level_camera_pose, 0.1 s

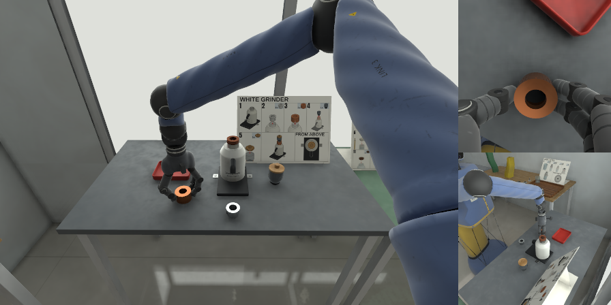R -169 554 591, -1 100 0, 85 1 53, 47, tips 0 -36 176, 15 34 177, -15 34 178. Base. Camera 583, 0 54 84, 100 0 0
R458639398499600500585501553047t500500500i500500500m500500500 B500500500

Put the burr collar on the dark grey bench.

R458638398499600500585501553050t500498500i500502500m500502500
